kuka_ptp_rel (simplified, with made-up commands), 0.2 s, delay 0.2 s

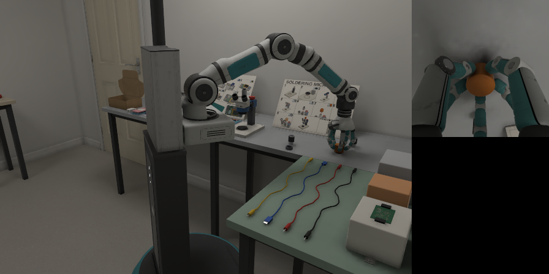R joints 4 58 69 0 53 -59, 726 -41 793, 0 0 -100, 58 82 0, 37, tips 0 -25 147, 25 -8 147, 16 21 147, -16 22 147, -25 -8 146. Torso joints 637. Base. Camera -276 -1143 1336, 28 90 -34, 95 -30 -2

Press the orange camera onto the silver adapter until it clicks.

PTP_REL {A1 -0.23, A2 -2.02, A3 1.12, A4 0.00, A5 0.89, A6 0.23}
GRIP(20.9)
SET_ring({ring_x -0.9, ring_y 0.8, ring_z 0.5})
